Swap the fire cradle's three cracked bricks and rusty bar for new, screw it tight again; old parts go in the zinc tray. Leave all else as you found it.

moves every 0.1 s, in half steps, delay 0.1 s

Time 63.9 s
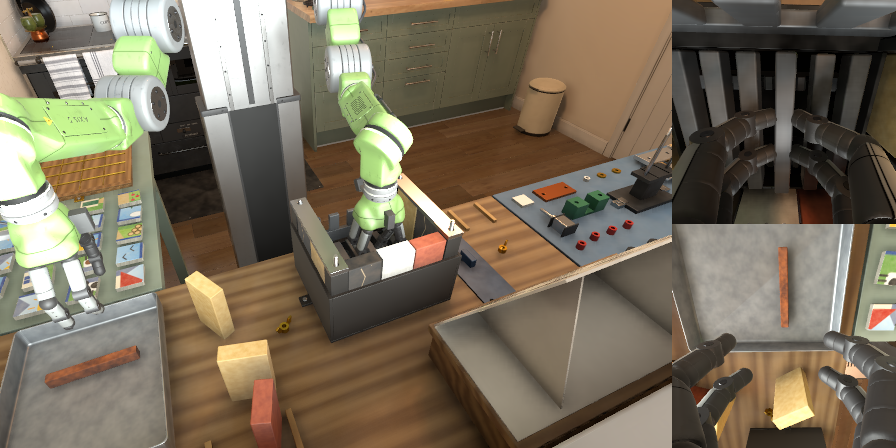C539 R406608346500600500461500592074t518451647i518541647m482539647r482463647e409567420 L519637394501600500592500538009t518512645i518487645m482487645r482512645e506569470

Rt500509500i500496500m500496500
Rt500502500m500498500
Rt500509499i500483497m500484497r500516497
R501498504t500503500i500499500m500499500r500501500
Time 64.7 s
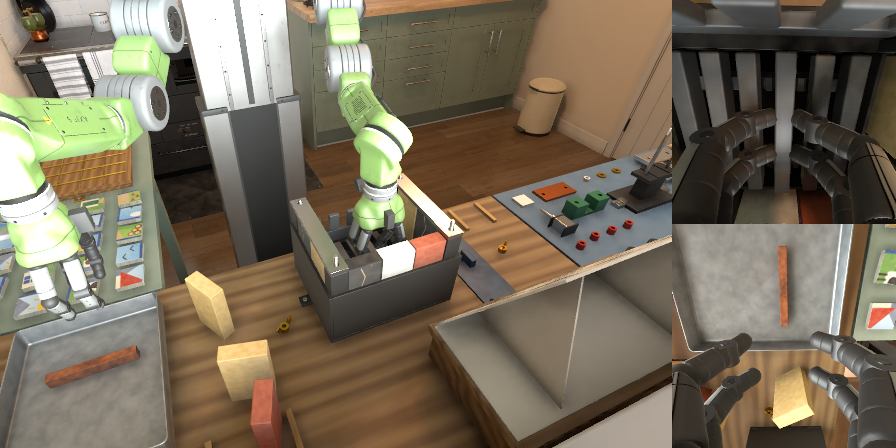C539 R406607346500600500461500592051t518465647i518532646m482532646r482469646e409567420 L519637394501600500592500538009t518512645i518487645m482487645r482512645e505569471

L500498502t500481491i500527486m500527486r500474487
L500500502t500495498i500507498m500507498r500493498
Lt500501500i500499500m500499500r500501500
hold
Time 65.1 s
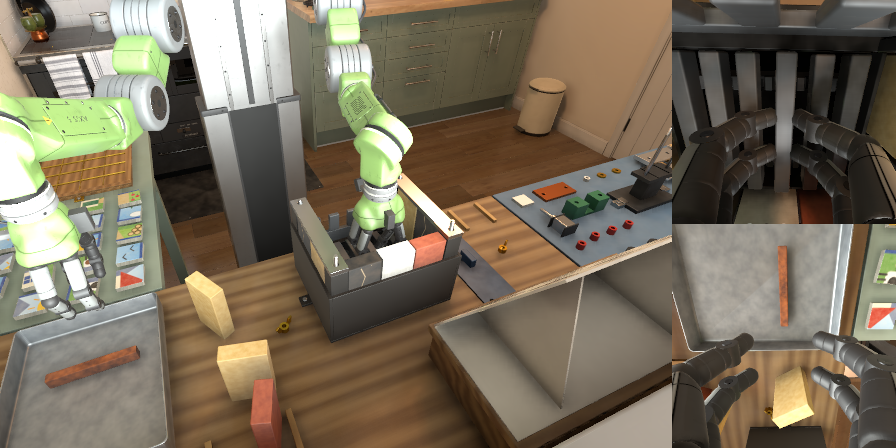C539 R406607346500600500461500592051t518466646i518533646m482534647r482467646e409567420 L519637394501600499592500538011t518514646i518487646m482486645r482513646e506569470

hold
hold
L500498502
L500490502r500499500
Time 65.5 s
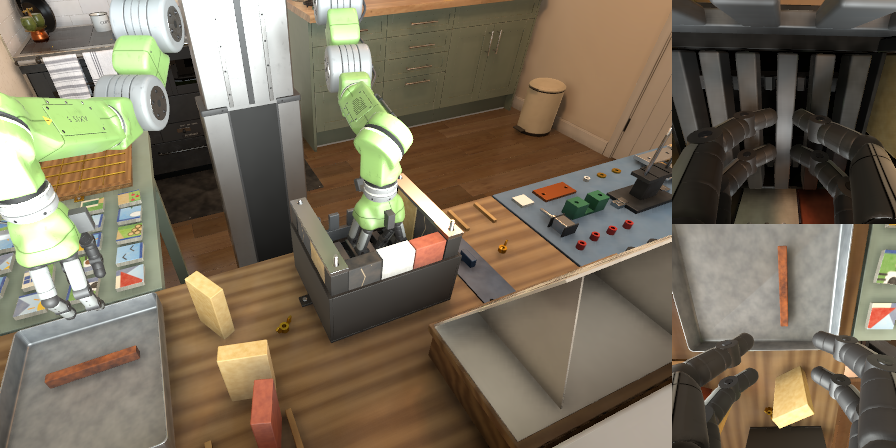C539 R406607346500600500461500592051t518466646i518533646m482534647r482467646e409567420 L519637394501600499592500538012t518514645i518486645m482486645r482514645e506569470

L500478502
L501464504i500499500r500501500
L501462504t500502501i500498501m500499501r500502501
L500474502i500497501m500498501r500503501
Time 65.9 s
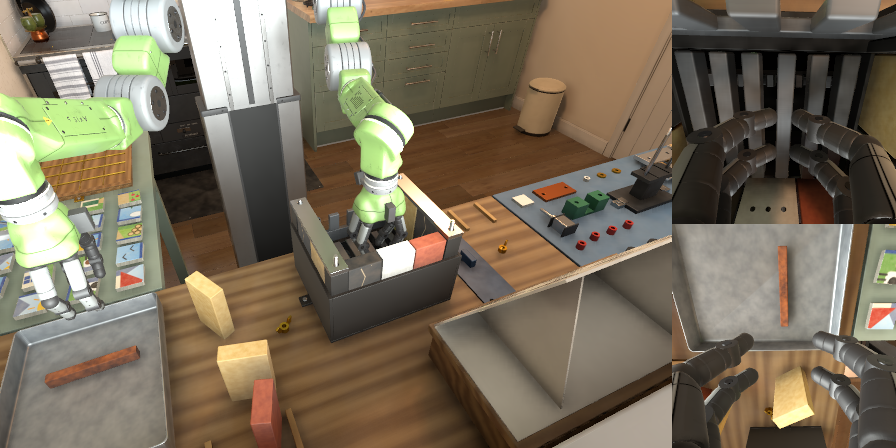C539 R406607346500600500461500592051t518466646i518533646m482534647r482467646e409567420 L519632394501600499592500538012t518514645i518486645m482486645r482514645e505569471

Lt500503501m500498501r500503501
Lm500498501
R502498502
hold
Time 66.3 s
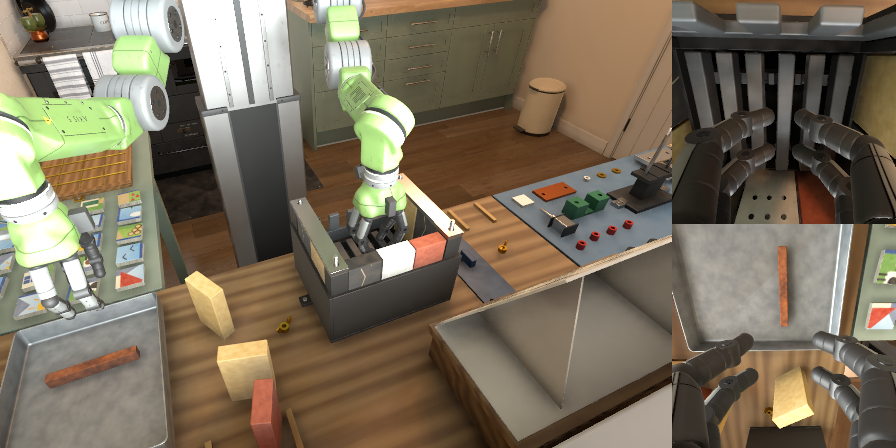C539 R406607346500600500461500592051t518466646i518533646m482534647r482467646e409567420 L519630394501600500592500538017t518517646i518483646m482484646r482516646e505568471

Lt500502500i500498500m500498500r500502500
L492468499t500507500i500492500m500493500r500508500
L481428495t500513500i500487500m500487500r500513500
L461402484t500516500i500483500m500483500r500517500
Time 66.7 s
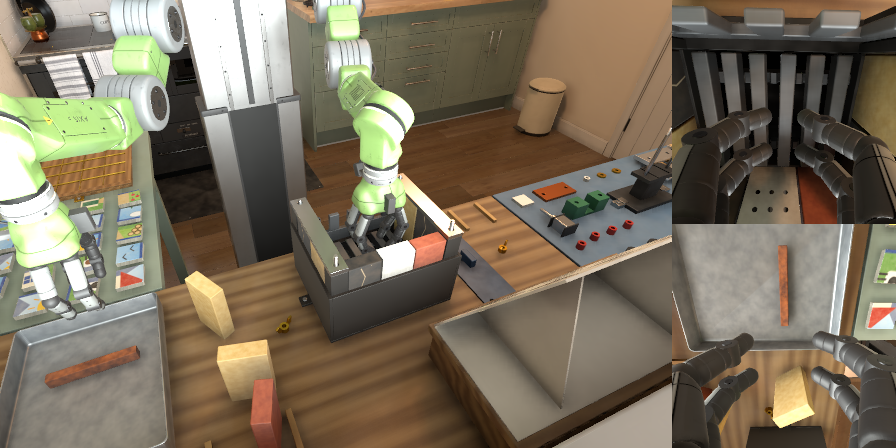C539 R406607346500600500461500592051t518466646i518533646m482534647r482467646e409567420 L518626393501600499592500538026t518521646i518479646m482480646r482521646e505567470

L437400475t500513500i500486500m500486500r500514500
L418408466t500508500m500491500
L405422460
L409454462
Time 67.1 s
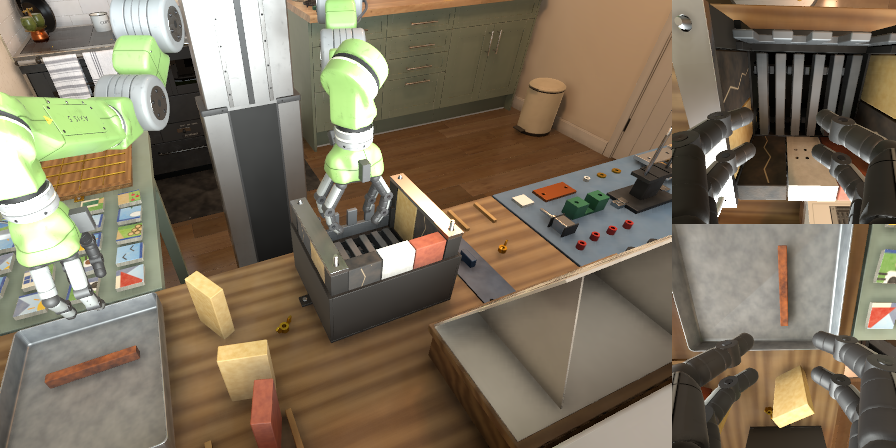C539 R406607346500600500461500592051t518466646i518533646m482534647r482467646e409567420 L504606388501600499592499538056t518536646i518464646m482464647r482536646e503560465

L420490468
L449508482500500502500
L481504493
hold
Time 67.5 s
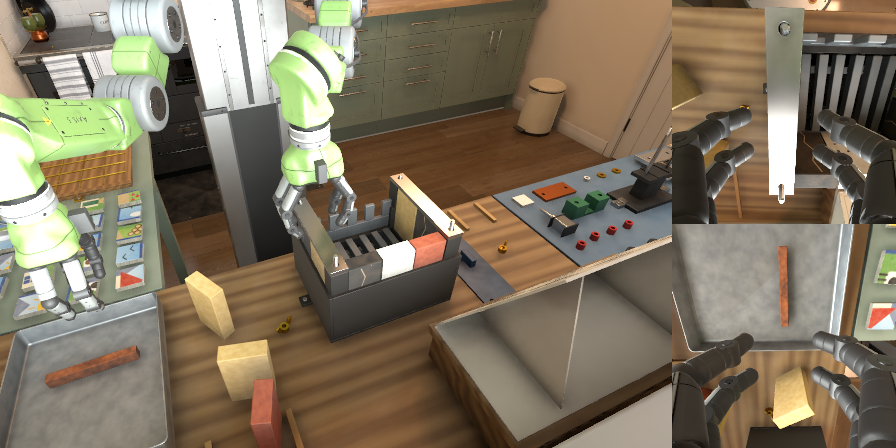C539 R406608345500600500461500592051t518466646i518533646m482534647r482467646e409567420 L490604381501600500592499538057t518537646i518463646m482463647r482537646e498557457

hold
hold
L501500504
L500504502t500496500i500504500m500504500r500496500
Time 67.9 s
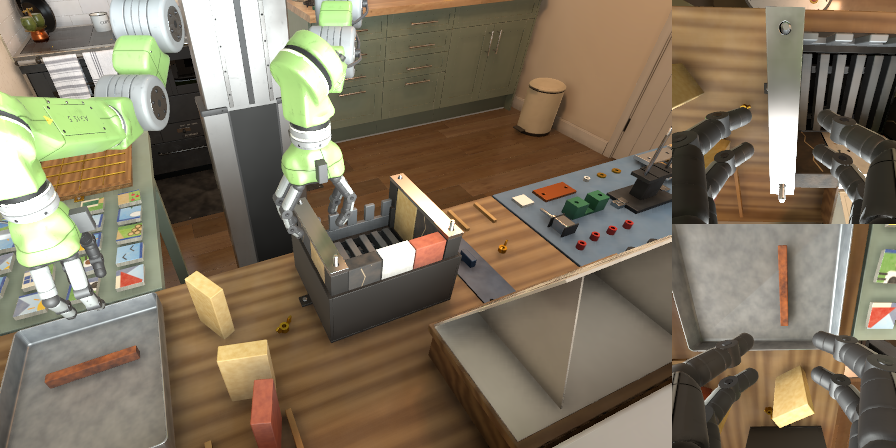C539 R406607346500600500461500592051t518466646i518533646m482534647r482467646e409567420 L490604381500600500592500538058t518537646i518463646m482463647r482537646e498557457

L500516502t500491500i500509500m500510500r500491500
L500526502t500488500i500512500m500512500r500488500
L501530504500500502500t500488500i500512500m500512500r500488500
L501526504t500499500i500502500m500503500r500498500
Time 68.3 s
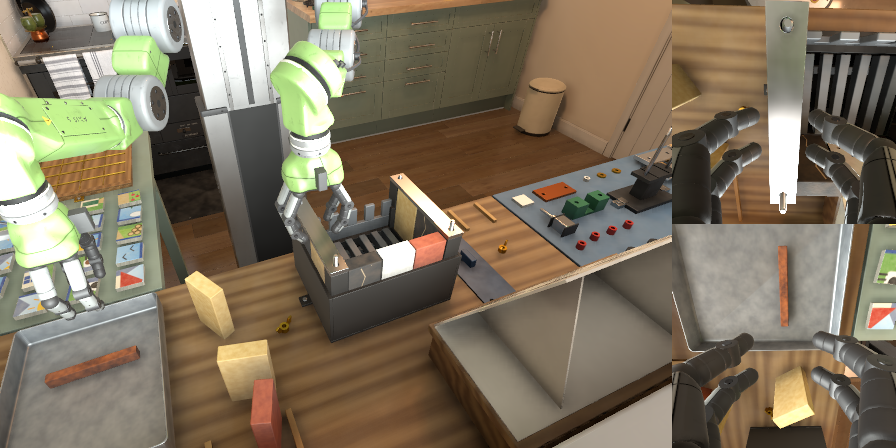C539 R406607346500600500461500592051t518466646i518533646m482534647r482467646e409567420 L490608381500600500592500538038t518527646i518472646m482473647r482528646e498559457

L503514504t500490497i500515496m500516495r500485496
Lt500478491i500531487m500531486r500469487
Lt500468485i500543476m500543475r500457476
L500498502t500471486i500540478m500541477r500459477
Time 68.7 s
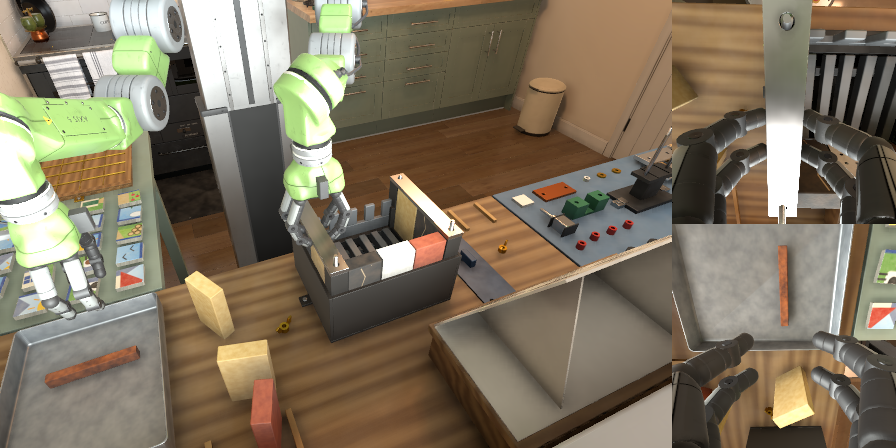C539 R406607346500600500461500592051t518466646i518533646m482534647r482467646e409567420 L490611381500600500592500538025t518521645i518479645m482479645r482521645e498560458

Lt500473487i500537480m500538479r500462479
Lt500475488i500535482m500536481r500464481
Lt500476490i500534484m500535483r500466483
Lt500477490i500533484m500534483
Lm500533484r500467484
Lt500478490i500532484
Lt500478491i500532485r500468485
hold
R509492509500496500500 L501494504
R534476521500482500500 L501484504
R562462537500466500500 L501470504i500531486m500532485
R587466551500452500500 L502462502
